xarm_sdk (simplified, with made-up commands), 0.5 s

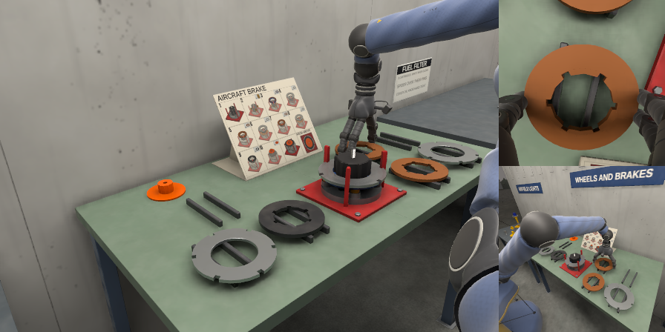R 341 -926 40, 1 3 -100, 38 92 3, 145, tips 0 -85 176, 15 83 177, -15 83 177. Base. Camera 244 291 513, 34 -85 -41, -94 -35 -4
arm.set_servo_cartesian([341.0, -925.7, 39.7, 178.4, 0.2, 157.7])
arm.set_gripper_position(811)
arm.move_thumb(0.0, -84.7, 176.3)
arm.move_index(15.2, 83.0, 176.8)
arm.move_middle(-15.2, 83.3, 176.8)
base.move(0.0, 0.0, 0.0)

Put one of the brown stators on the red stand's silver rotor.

arm.set_servo_cartesian([340.6, -919.3, 107.0, 178.5, 0.0, 156.5])
arm.set_gripper_position(728)
arm.move_thumb(0.0, -47.1, 180.7)
arm.move_index(15.2, 53.5, 181.5)
arm.move_middle(-15.2, 53.6, 181.1)
base.move(0.1, 0.0, 0.0)
